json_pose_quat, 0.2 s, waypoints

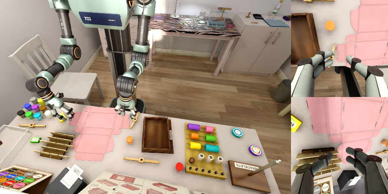R 525 -143 123, 16 36 -92, -17 93 34, 30, tips 0 -24 146, 12 23 147, -12 23 147. L 477 200 168, 0 -9 -100, 0 -100 9, 30, tips 0 24 146, 12 -23 147, -12 -23 147. Base. Camera 905 373 817, -66 -10 -74, -16 99 1
{"right": {"position": [0.525, -0.143, 0.123], "rotation": [0.093, -0.067, 0.977, 0.179], "gripper": 0.030, "thumb": [0.000, -0.024, 0.146], "index": [0.012, 0.023, 0.147], "middle": [-0.012, 0.023, 0.147]}, "left": {"position": [0.477, 0.200, 0.168], "rotation": [0.045, 0.999, 0.000, -0.002], "gripper": 0.030, "thumb": [0.000, 0.024, 0.146], "index": [0.012, -0.023, 0.147], "middle": [-0.012, -0.023, 0.147]}, "base": [0.000, 0.000, 0.000]}

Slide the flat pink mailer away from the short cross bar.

{"right": {"position": [0.526, -0.143, 0.108], "rotation": [0.094, -0.067, 0.977, 0.179]}, "left": {"position": [0.478, 0.200, 0.154], "rotation": [0.045, 0.999, 0.000, -0.001]}}
